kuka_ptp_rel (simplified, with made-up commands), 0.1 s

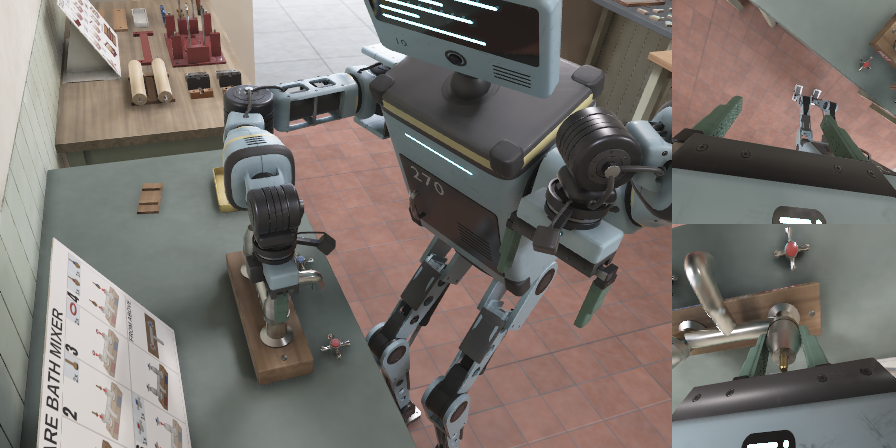R joints 118 10 -90 82 -88 90 88, 520 -1 120, 0 1 -100, 29 96 1, 42. L joints 25 123 29 118 132 -95 39, 339 351 342, 0 0 -100, 0 -100 0, 110. Torso joints 418. Base. Camera 900 587 850, -51 -60 -62, -79 62 5

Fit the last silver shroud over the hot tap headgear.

R: PTP_REL {A1 -0.11, A2 0.03, A3 -0.06, A4 0.05, A5 -0.12, A6 -0.15, A7 0.02}
R: GRIP(59.1)
